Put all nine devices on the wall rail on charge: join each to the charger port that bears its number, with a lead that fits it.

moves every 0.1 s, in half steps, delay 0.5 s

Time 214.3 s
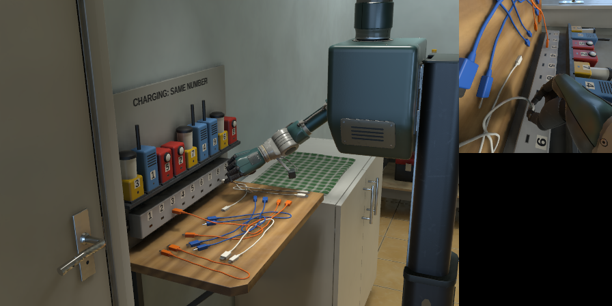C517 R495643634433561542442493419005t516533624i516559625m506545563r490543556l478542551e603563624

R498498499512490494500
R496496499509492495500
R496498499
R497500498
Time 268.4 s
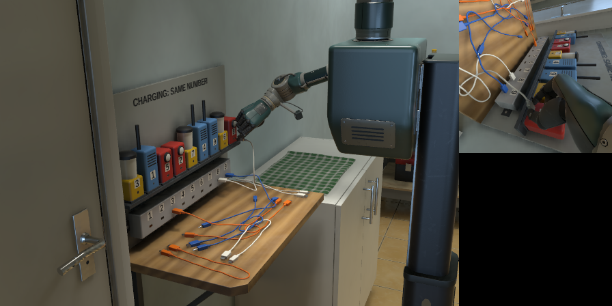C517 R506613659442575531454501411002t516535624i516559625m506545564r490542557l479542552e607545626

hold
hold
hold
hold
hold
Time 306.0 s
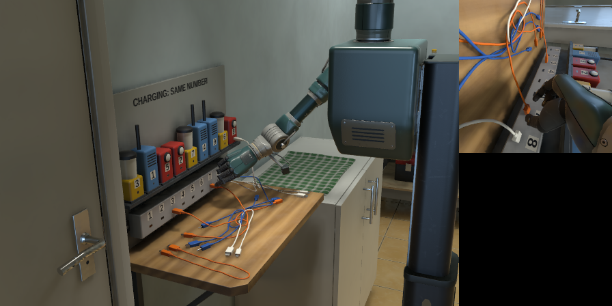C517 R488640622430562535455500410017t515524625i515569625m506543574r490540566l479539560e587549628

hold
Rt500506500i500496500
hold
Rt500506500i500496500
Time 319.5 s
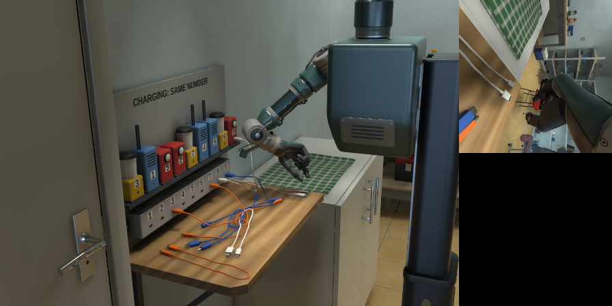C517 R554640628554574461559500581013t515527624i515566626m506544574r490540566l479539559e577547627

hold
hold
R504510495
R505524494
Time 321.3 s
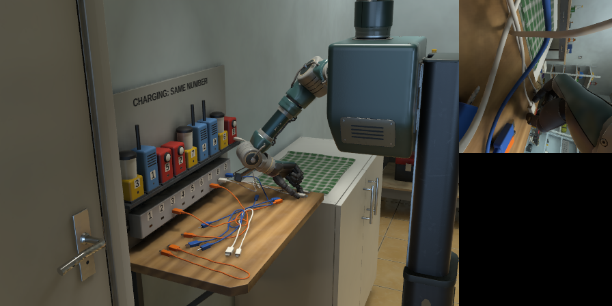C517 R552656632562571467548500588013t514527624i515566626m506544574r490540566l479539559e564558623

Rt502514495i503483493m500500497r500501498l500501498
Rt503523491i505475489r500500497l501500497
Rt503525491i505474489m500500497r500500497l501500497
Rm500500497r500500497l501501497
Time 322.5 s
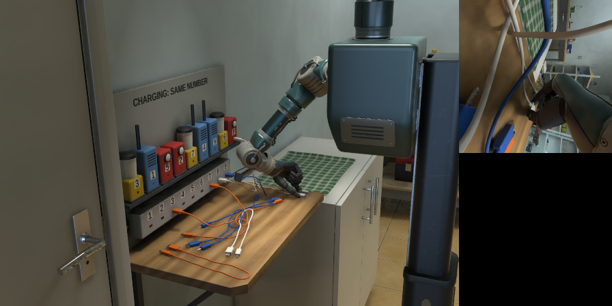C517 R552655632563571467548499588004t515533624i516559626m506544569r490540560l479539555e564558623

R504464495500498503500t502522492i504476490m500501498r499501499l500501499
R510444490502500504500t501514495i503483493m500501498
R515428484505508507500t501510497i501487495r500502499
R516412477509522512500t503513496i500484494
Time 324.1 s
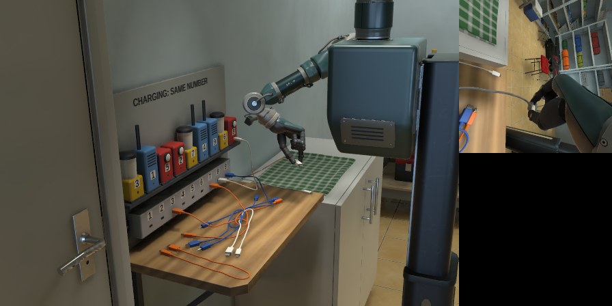C517 R547622618517588455594499534004t513534624i516559626m506545562r490543556l478542551e587541628

R458502469503560500500e500502500
R458504469500560500500e503502500
R455506470499558502500e507502501
R454510471498558503500
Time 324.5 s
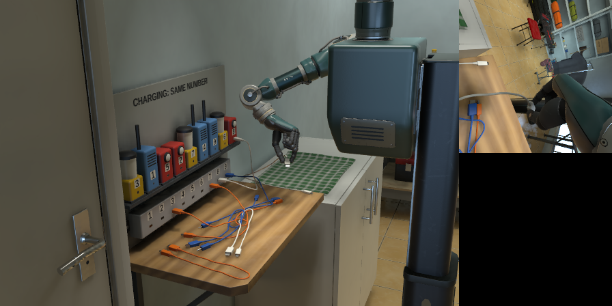C517 R539619612497590457600498490004t516533624i516559626m506545562r490543556l478542551e587541628

R451512472498560503500
R451516472496560505500
R450518473495558506500
R449520475497558508500
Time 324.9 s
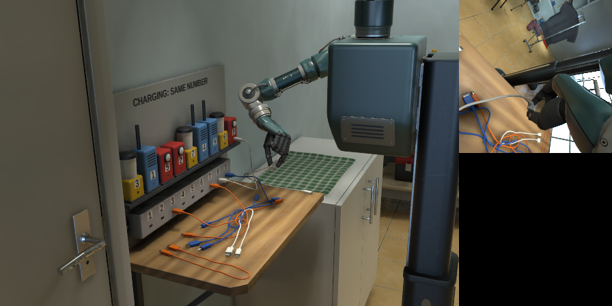C517 R529620606480591463586498448004t516533624i516559626m506545562r490543556l478542551e587542628

R446522475497558510500
R444524474497558513500
R443526475499558514500
R439528480500558516500e498510499
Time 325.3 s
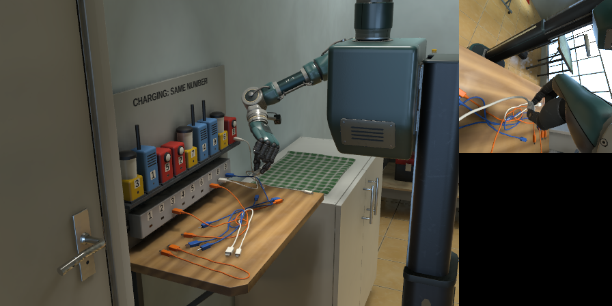C517 R517623601464590474555498417004t516533624i516559626m506545562r490543556l478542551e589543628

R435532482501556518500
R433536485504556521500
R432540490505552522500
R432538495507544523500
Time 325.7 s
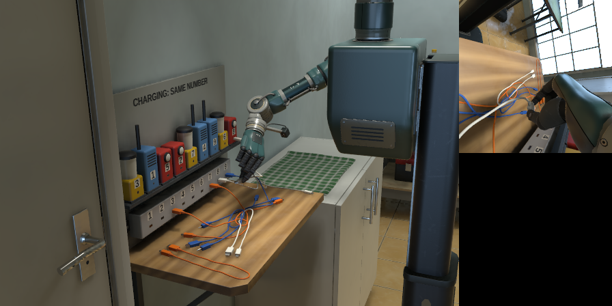C517 R503629596449586493509498400004t516533624i516559626m506545562r490543556l478542551e592547628

R438534502508532519500
R452524506507516513500
R471516505505504509500
R489508501t502523491i504477490
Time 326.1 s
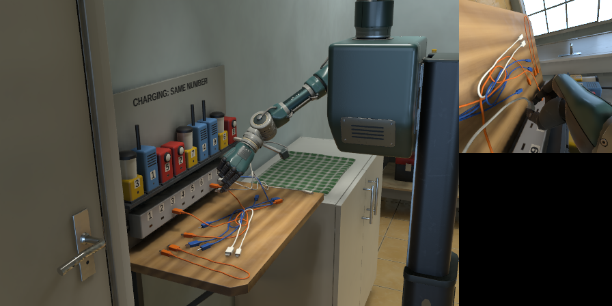C517 R489635595441579515473498404004t516533624i516559626m506545562r490543556l478542551e588549628

Rt502515495i503484494
Rt501510497i501489496
Ri499488496
Rt503511497
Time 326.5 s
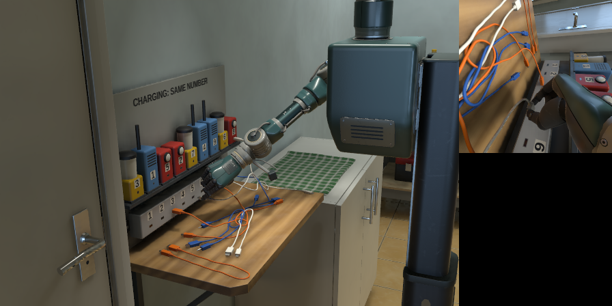C517 R477642597437572530455497411004t516533624i516559626m506545562r490543556l478542551e580557626

hold
R501496496
hold
hold
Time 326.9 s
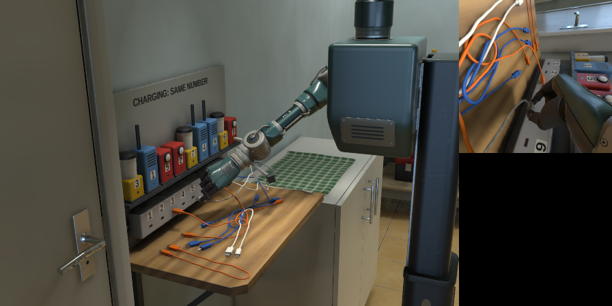C517 R476643597436570530455497410005t515532624i516559626m506545562r490543556l478542551e580560625

hold
R497496498508498496500
R494496501515498494500
R493496502t501513496
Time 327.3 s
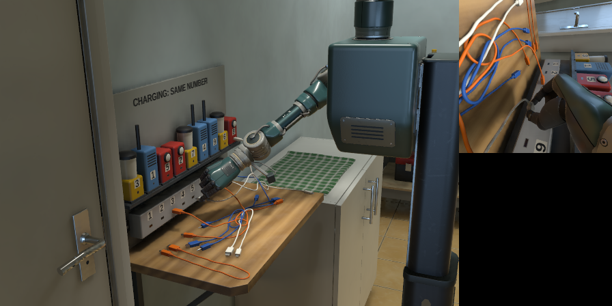C517 R476643597436570530456497410005t516532624i516559626m506545562r490543556l478542551e580560625

R500498500504500498500t501512496i502489496
hold
hold
hold
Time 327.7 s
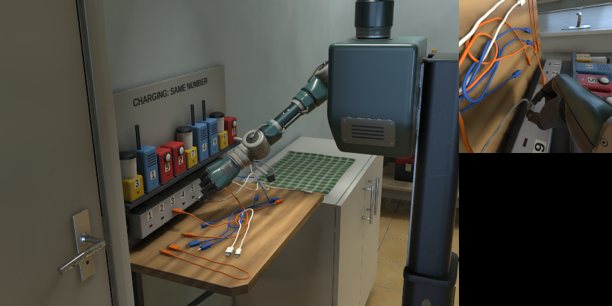C517 R476642597436570532456501410005t516532624i516559626m506545562r490543556l478542551e578558626

hold
R498500496493502502500
R497498498488506503500
R499498502t501513496i501487496
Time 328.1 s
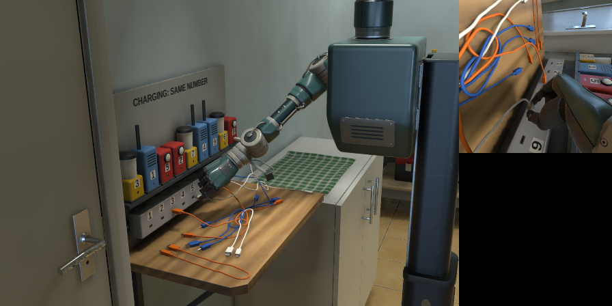C517 R476642598437570534457505410005t516532624i516559626m506545562r490543556l478542551e574553626

R497496500t502512497i501489497
R496498499
R494498498i502488496
Rt501511497
R497498498
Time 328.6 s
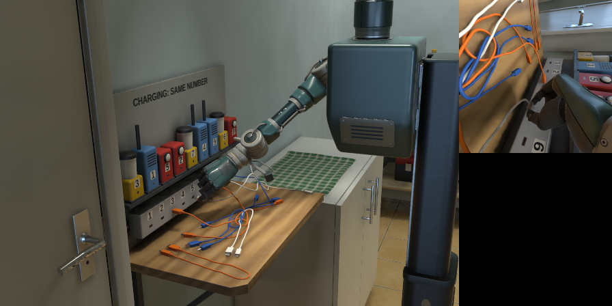C517 R475642598437571532455500411005t516532624i516559626m506545562r490543556l478542551e576556626

R496498499
R494498501
hold
Rt501513496i502488496
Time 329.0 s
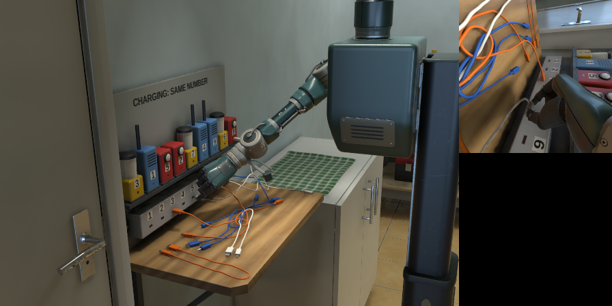C517 R474642598437571532454500411005t516533624i516560626m506545562r490543556l478542551e576557626

Rt501516495i502485495
Rt502518494i503483493
R498498499500500503500t502524491i504477490m500500501
R498500499502498507500t504534483i507467482
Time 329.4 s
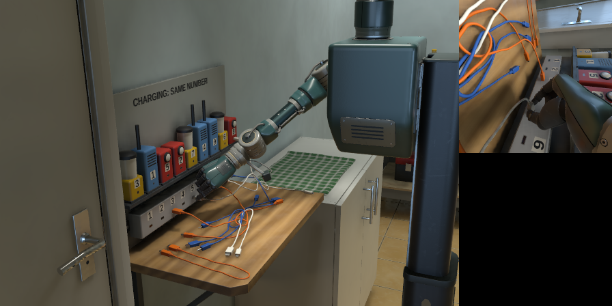C517 R473642599437571532454499411005t516532624i516559626m506545562r490543556l478542551e575558625

R499502502504498508500t504537481i506465480
R496500502502498507500
R492498504502500504500
R491498505t504535482i507464479
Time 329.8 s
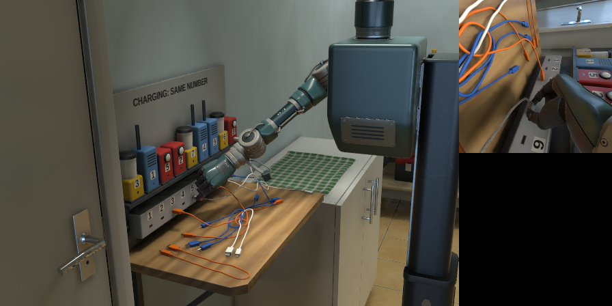C517 R473642599437571532454499411005t516533624i516559626m506545562r490543556l478542551e575558625

R489496507
R488496509
R487498510
R484498510
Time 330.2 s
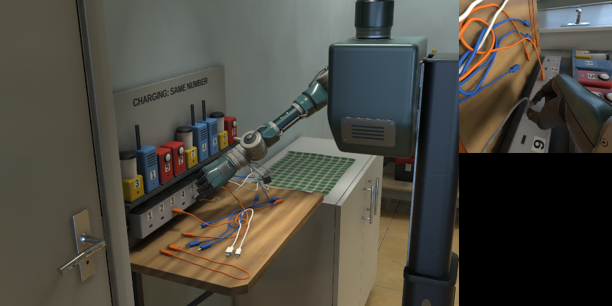C517 R473643599434568531456498410003t516534624i516559626m506545563r490543556l478542551e579563625

R483496512
R483496512
R482498514
hold
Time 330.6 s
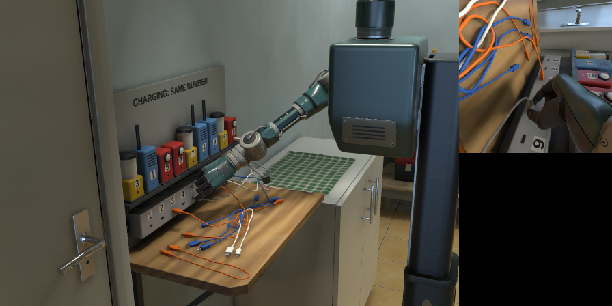C517 R473643599434568531456498410003t517534624i516559626m506545563r490543556l478542551e579563624

hold
hold
hold
hold
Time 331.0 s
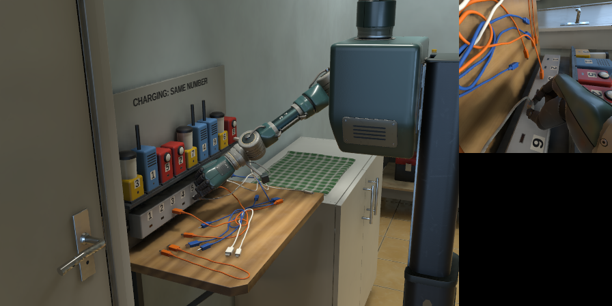C517 R471643600434568531456498410003t518534623i516559626m506545563r490543556l478542551e578564624

R495498503
R501498498t501527489i505471486
R501498498t500510497i501489497
R500498497t501500500i500501500
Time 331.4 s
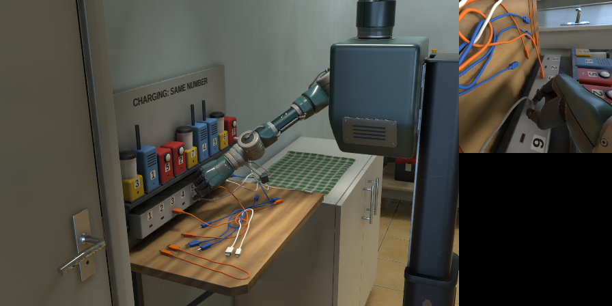C517 R471642600434568531456498410003t518534623i516559626m506545563r490543556l478542551e578564624

Rt501499500
Rt501499500i500502500
Rt500498499
Rt500495499i500505499m500499502r500499501l500499501
R502498497t498495500i499505499m500500502r500499502
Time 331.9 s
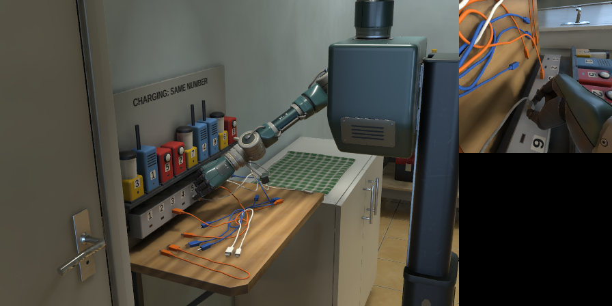C517 R472643600433568532456498410004t517533624i516559626m506545563r490543556l478542551e578563624

Rt498497501i499504500m500499504r500498506l501498505
Ri499501500m500499507r500499504l501499504
Rl501498504
Rm500501504r500500502l500499504
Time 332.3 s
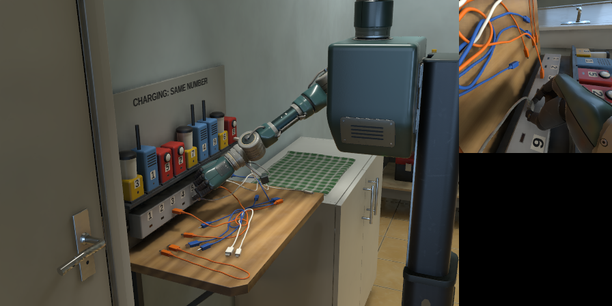C517 R471642600433567532455499411008t518531624i516562626m506545563r490543556l478542551e578563624

Rm500500502l500500504
Rm500500502r500500502
Rt499500500r500500502
Rm500500502
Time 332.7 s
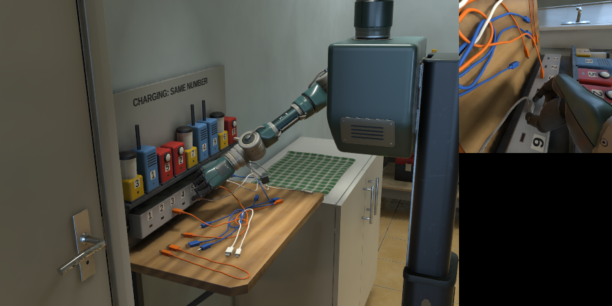C517 R472642600433567532455499411014t516527624i515567626m506544568r490541561l479540555e579563624

R505494494r499500502
R512488491
R521478486r500500502
R532474482500498500500t500502500i500498500r500499501
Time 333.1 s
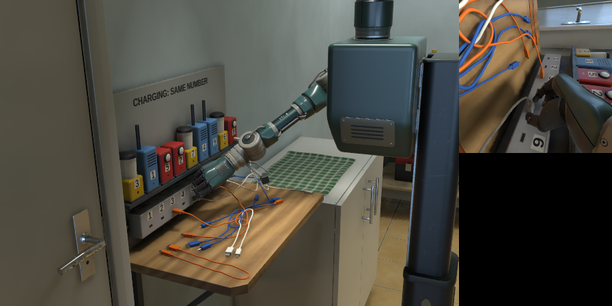C517 R472642600433567532455499411013t516527624i515567625m506544573r490541563l478539559e579563624

R543478471502488501500t501505499i501496499
R551490458503476502500t500501500i500499500
R550498450502462504500t500504499i500496499
R541504451503452505500t500499501i500501501
R530510455502448507500t500503499i500497499
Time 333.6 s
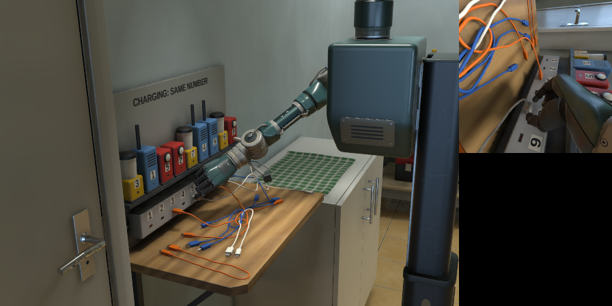C517 R474640599433567532455499411013t515527624i515567625m507544574r490541565l478539560e580560625

R518512458499448507500t500498501i500502501
R506518464499448507500t500498500
R494524472502450507500
R478530485501454506500
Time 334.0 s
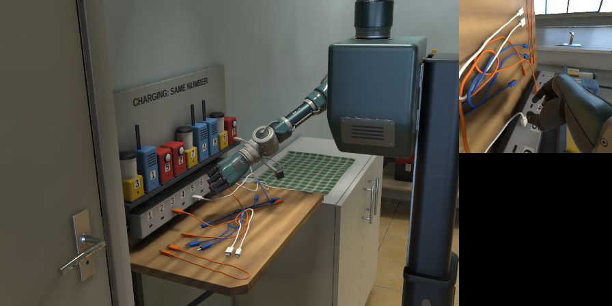C517 R484638591428566521471499404009t515530624i515564625m507544574r490540566l478539560e590562625

R464532497499462504500
R465526503500478503500
R472516506502492501500
R486508504501498498500
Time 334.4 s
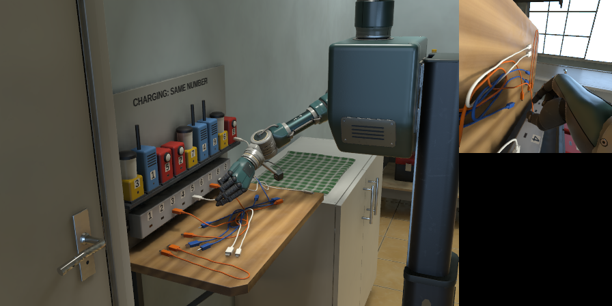C517 R488640581422562492510500400010t515530624i515565626m507544574r490540566l478539560e591570622

hold
hold
hold
hold
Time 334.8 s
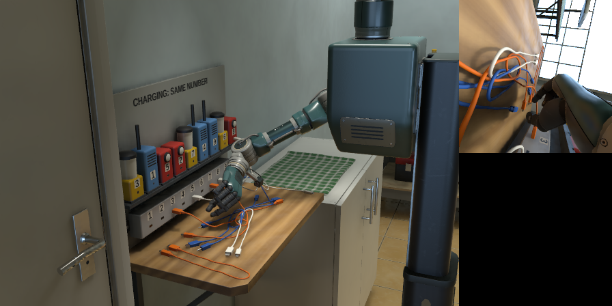C517 R482647579425559471536500407011t515528624i515565626m507544574r490540566l478539560e578578619

hold
hold
R501500498
hold
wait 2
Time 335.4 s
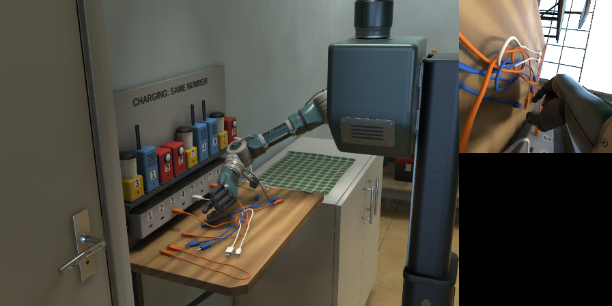C517 R480648580425560470537500407011t515528624i515565626m507544574r490540566l478539560e575579618

R500512500
R498526503
R494532501
R495528496
R498520496
R501514496
hold
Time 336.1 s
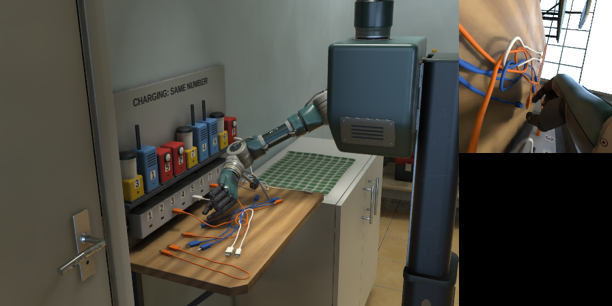C517 R480650581425560470537500407011t515528624i515565626m507544574r490540566l478539560e575579617

R501502498
Rt500503500i500496499
Rt500505500i500493499
hold
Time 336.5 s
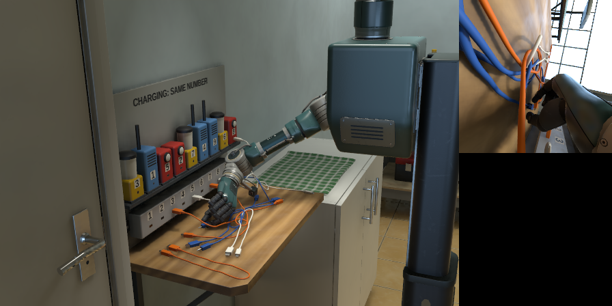C517 R479656581425560470537500407011t515528624i515565626m507544574r490540566l478539560e572583615

Rt501504500i501495500
Rt500504500i500495500
Rt500504500i500495500
Rt501505499i501494498
Rt502514495i503485494m500500497r500501498l500500498
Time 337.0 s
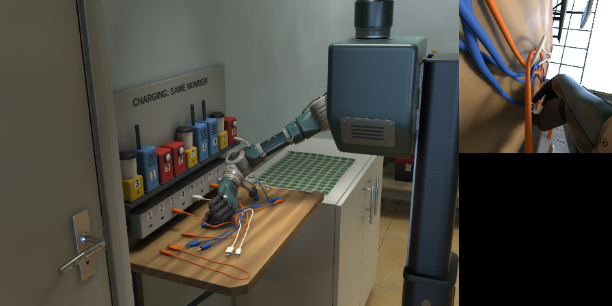C517 R479657581425560470537500407008t515530624i515563625m507544574r490540566l478539560e572583615

Rt503522491i505476489r500500497l501500497
Rt503523490i505476489m500500497
Rt503523491i505475489m500500497r500500497l501501497
Rt502522491m500500497r500500497
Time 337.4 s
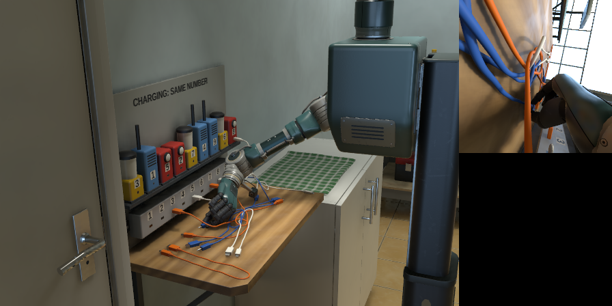C517 R479657581425560470537500407003t515534625i515560626m507544574r490540566l478539560e572583615

R501500498m500500497l500500498
Rm500500497r500500497l500500498
hold
Rt504522491m500500497r500501497l500501498
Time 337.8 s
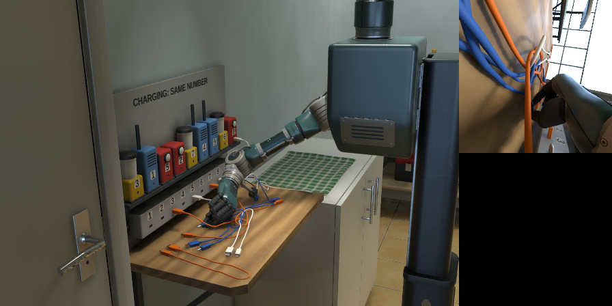C517 R479657581425560470537500407000t515537624i516558625m507544571r490540563l479539557e572583614

hold
Rm500500497r500501498l500501498
hold
hold
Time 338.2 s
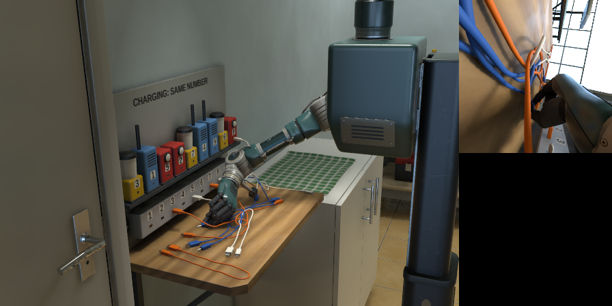C517 R479657581425560470537500407000t514537624i516557625m507544568r490540560l479540554e572583615

Rm500501499r500502499
hold
hold
hold
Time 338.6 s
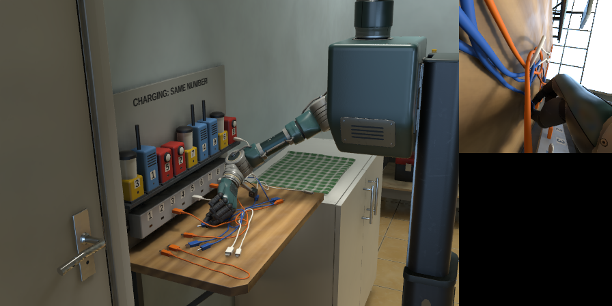C517 R479657581425560470537500407000t515536624i516557625m507544565r490541557l478541552e572583615

R501498498
R501486498
R505474497t503520492i504479491
R521464493502506501500t503512496i503486495l500501499
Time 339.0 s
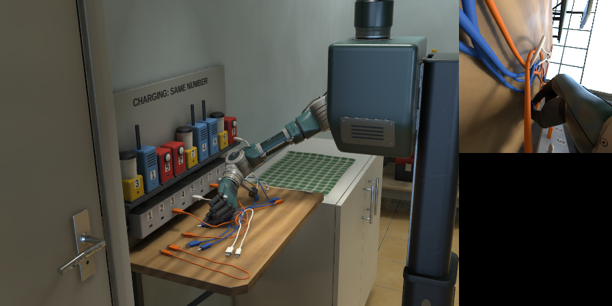C517 R479657581425560470537500407000t515536624i516557625m507545563r490542556l478541551e572583615

R541460494502516501500t503509497i502489496
R555450508500530500500t502511496i502488495
R555440523499542502500t502514495i502485494
R547436540499548502500t502517494i503483493
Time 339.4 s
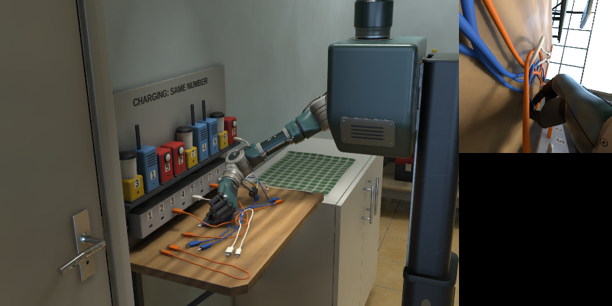C517 R479656581426560470537500407000t515536624i516557625m507545563r490543556l478541551e573583615

R540436549500550500500t502519493i503481492
R530438556500548500500t502517494i502483493
R524442560500546500500t502510497i501490496
R518444565500542500500
